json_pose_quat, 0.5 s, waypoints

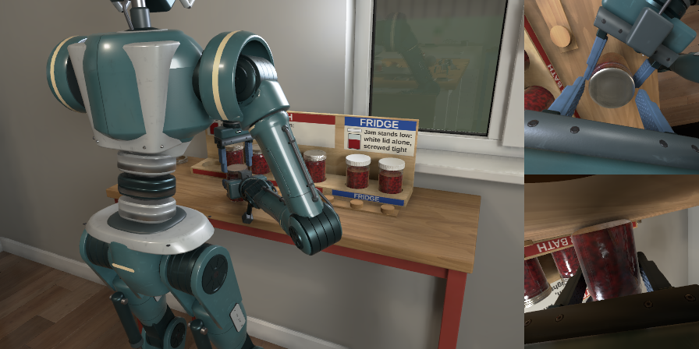R 347 1 57, 66 73 -18, -74 67 -1, 68. L 342 -5 111, 0 0 -100, -88 47 0, 74. Base. Camera -659 -641 531, 82 45 -36, 47 -88 -5
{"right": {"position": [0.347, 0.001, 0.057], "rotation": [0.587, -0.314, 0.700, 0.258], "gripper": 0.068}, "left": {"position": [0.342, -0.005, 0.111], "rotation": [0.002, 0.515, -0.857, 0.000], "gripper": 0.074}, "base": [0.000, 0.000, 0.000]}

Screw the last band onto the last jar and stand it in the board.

{"right": {"position": [0.346, 0.000, 0.058], "rotation": [0.588, -0.314, 0.700, 0.258], "gripper": 0.057}, "left": {"position": [0.365, 0.040, 0.143], "rotation": [0.002, 0.565, -0.825, 0.001], "gripper": 0.084}}
